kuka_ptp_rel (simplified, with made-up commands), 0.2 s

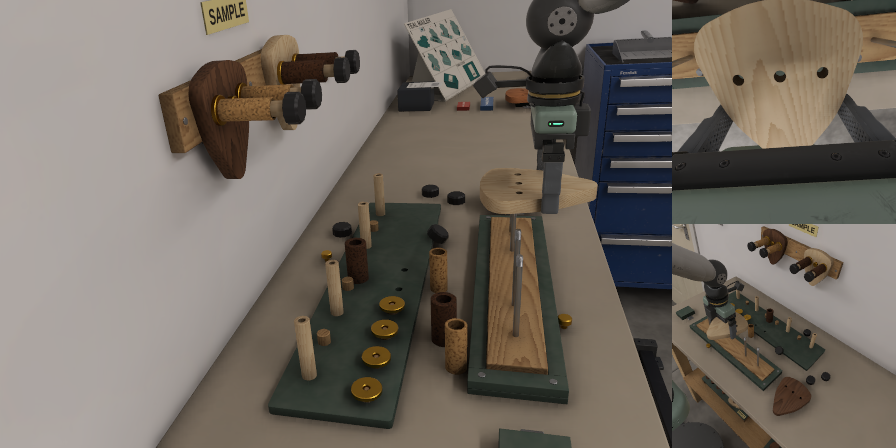R joints -22 -4 -23 132 -2 52 0, 361 -11 171, 0 0 -100, 0 -100 0, 108. Torso joints 533. Base. Camera 430 763 482, 27 -87 -42, -96 -26 -9

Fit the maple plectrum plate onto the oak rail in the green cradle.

PTP_REL {A1 1.17, A2 0.07, A3 -1.21, A4 -0.03, A5 -0.04, A6 -0.06, A7 -2.35}
GRIP(97.6)
